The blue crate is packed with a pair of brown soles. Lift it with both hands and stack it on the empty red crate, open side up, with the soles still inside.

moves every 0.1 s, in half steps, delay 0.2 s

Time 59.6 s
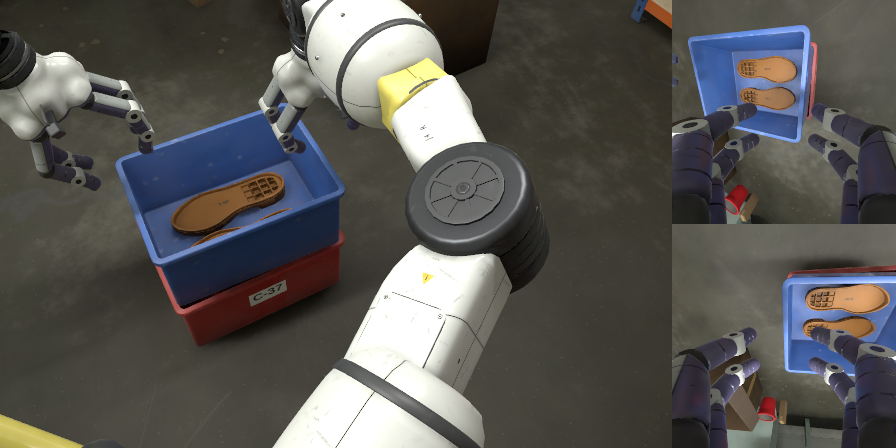C553 R490717472498596526410510457089t530442735i529557735m471558734r471442735e534624340 L395714449533593514417536457090t529558734i529442734m471442735r471558734e254624406

hold
R500500500
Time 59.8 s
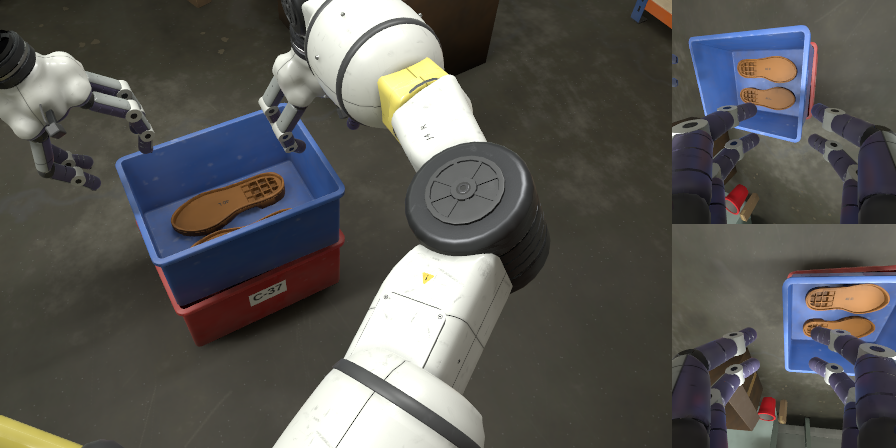C553 R490717472498596526410510457089t530442735i529557735m471558734r471442735e534624341 L395714449533593514417536457090t529558734i529442734m471442735r471558734e254624406

hold
hold
hold
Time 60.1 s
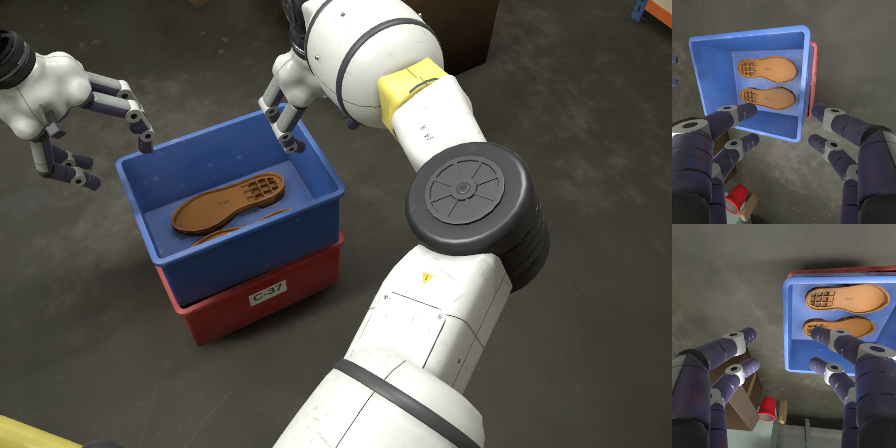C553 R490717472498596526410510457089t530442735i529557735m471558734r471442735e534624340 L395714449533593514417536457090t529558734i529442734m471442735r471558734e254624406

hold
hold
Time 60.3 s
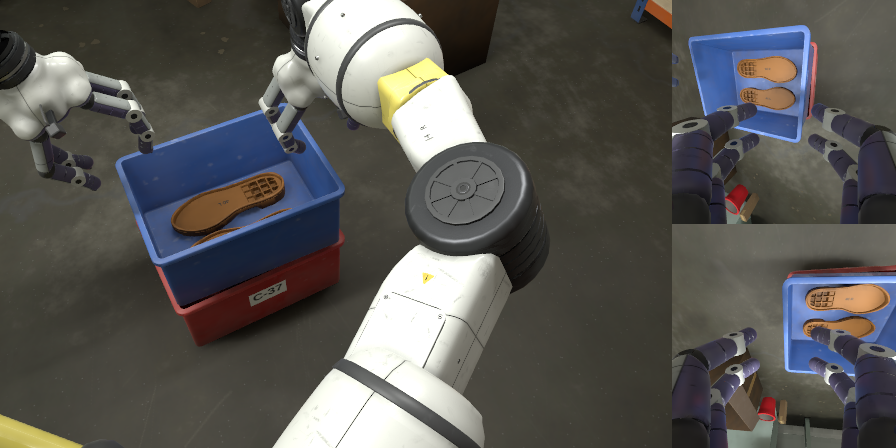C553 R490717472498596526410510457089t530442735i529557735m471558734r471442735e534625341 L395714449533593514417536457090t529558734i529442734m471442735r471558734e254624406

hold
hold
